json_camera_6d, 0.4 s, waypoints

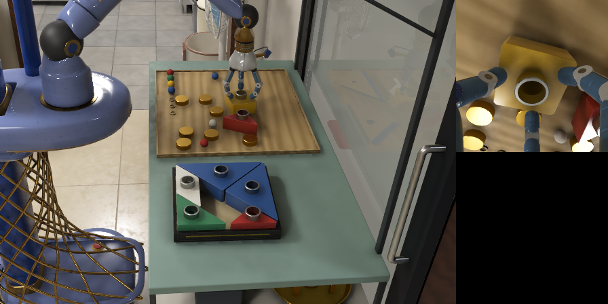R 43 -194 1812, -4 82 58, 2 58 -82, 61, tips 0 -38 147, 33 19 146, -33 19 147. Base. Camera 1796, 5 -82 -58
{"arm": {"position": [0.043, -0.194, 1.812], "rotation": [0.999, 0.021, 0.045, 0.025, 0.577, -0.817], "gripper": 0.061, "thumb": [0.000, -0.038, 0.147], "index": [0.033, 0.019, 0.146], "middle": [-0.033, 0.019, 0.147]}, "base": [0.000, 0.000, 0.000]}

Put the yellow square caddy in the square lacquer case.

{"arm": {"position": [0.043, -0.192, 1.813], "rotation": [0.999, 0.021, 0.045, 0.025, 0.577, -0.817], "gripper": 0.033, "thumb": [0.000, -0.026, 0.147], "index": [0.019, 0.011, 0.147], "middle": [-0.022, 0.012, 0.147]}, "base": [0.000, 0.000, 0.000]}
